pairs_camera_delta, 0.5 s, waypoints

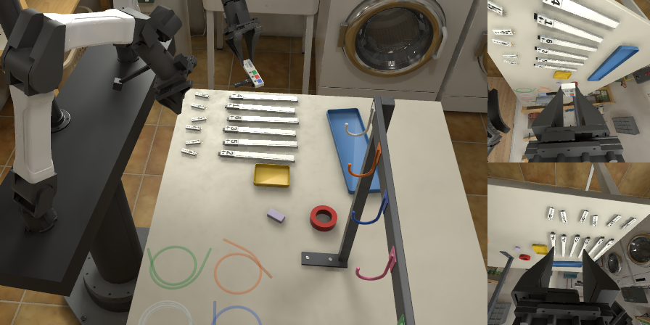R -164 -148 1241, 53 58 62, 6 -76 65, 52. L 6 -263 1280, 29 94 19, 93 -32 19, 23. Camera 961, 0 -66 -75

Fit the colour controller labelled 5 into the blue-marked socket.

R: position x=+7 y=-51 z=+89 rotation rx=+0.5 ry=+8.3 rz=+9.9 grip=-9 | L: position x=-1 y=-1 z=+1 rotation rx=+0.0 ry=+0.1 rz=+0.2 grip=-10
